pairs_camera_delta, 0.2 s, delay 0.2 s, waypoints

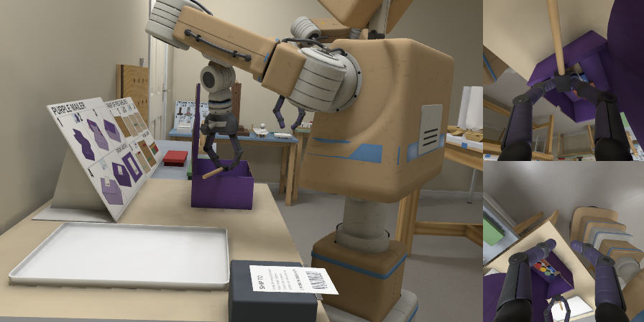R 155 -120 1364, -6 98 19, 83 16 -53, 23, tips 0 -20 146, 0 19 146. L -47 9 1110, 5 92 40, -90 -14 42, 21, tips 0 18 146, 0 -19 146. Base. Camera 346, 6 -98 -19

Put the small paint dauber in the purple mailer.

R: position x=+0 y=+0 z=+0 rotation rx=-0.8 ry=+0.6 rz=+0.1 grip=+1 thumb thumb_x=+0 thumb_y=+0 thumb_z=+0 index index_x=+0 index_y=+0 index_z=+0 | L: position x=-10 y=-26 z=+127 rotation rx=+1.7 ry=-25.0 rz=-4.8 grip=-16 thumb thumb_x=+0 thumb_y=-14 thumb_z=-6 index index_x=+0 index_y=+21 index_z=-9 | base forward=+0 left=+0 turn_left=+0.0
